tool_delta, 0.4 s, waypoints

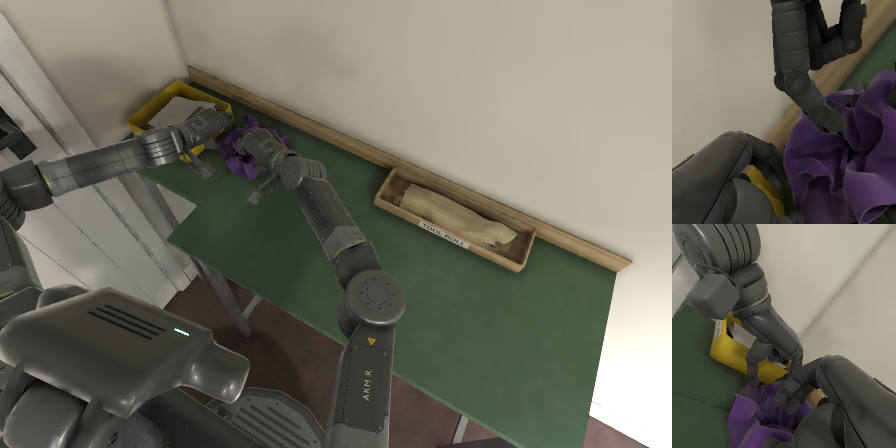R -178 725 628, -35 84 41, -55 -54 64, 30, tips 15 24 124, 23 69 125, 6 69 125, -10 40 66, -21 39 60. L -262 750 717, 6 88 48, -57 42 -70, 29, tips 15 -25 125, 24 -69 125, 6 -69 125, -10 -41 65, -22 -39 59. Base. Camera 775, 3 85 52, 100 -4 0

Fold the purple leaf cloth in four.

R503491519500500500501t500500500i500501500m500500500r500500500l500500500 L501502504500500500507t503506500i500500500m500500500r500500500l501500499 B500500500
